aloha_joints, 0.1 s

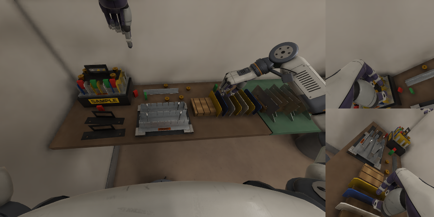R joints 48 65 -32 94 112 -90 -59, 489 -338 103, 1 8 -100, 12 99 8, 4, tips 15 33 124, 16 60 125, 6 44 74, -10 40 66, -21 39 59. L joints 124 29 -90 97 86 -94 76, 544 82 329, 0 -1 -100, -99 -17 0, 4, tips 15 -33 125, 15 -61 125, 6 -44 74, -10 -40 66, -21 -39 60. Torso joints 622. Base. Head -4 52. Camera 125 -5 477, 62 -4 -78, -7 -100 0
[2.173, 0.499, -1.575, 1.691, 1.497, -1.642, 1.331, 0.04, 0.015, -0.033, 0.125, 0.015, -0.061, 0.125, 0.006, -0.044, 0.074, -0.010, -0.040, 0.066, -0.021, -0.039, 0.060, 0.846, 1.143, -0.551, 1.640, 1.948, -1.567, -1.034, 0.04, 0.015, 0.033, 0.124, 0.016, 0.060, 0.125, 0.006, 0.044, 0.074, -0.010, 0.040, 0.066, -0.021, 0.039, 0.059, 0.622, 0.000, 0.000, 0.000, -0.065, 0.899]

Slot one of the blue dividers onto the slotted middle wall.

[2.173, 0.499, -1.575, 1.691, 1.497, -1.643, 1.331, 0.04, 0.015, -0.033, 0.125, 0.015, -0.061, 0.126, 0.006, -0.043, 0.074, -0.010, -0.040, 0.066, -0.021, -0.039, 0.060, 0.832, 1.145, -0.551, 1.641, 1.945, -1.556, -1.044, 0.04, 0.015, 0.033, 0.125, 0.015, 0.060, 0.126, 0.006, 0.044, 0.073, -0.010, 0.040, 0.065, -0.021, 0.039, 0.059, 0.622, 0.000, 0.000, 0.000, -0.065, 0.899]
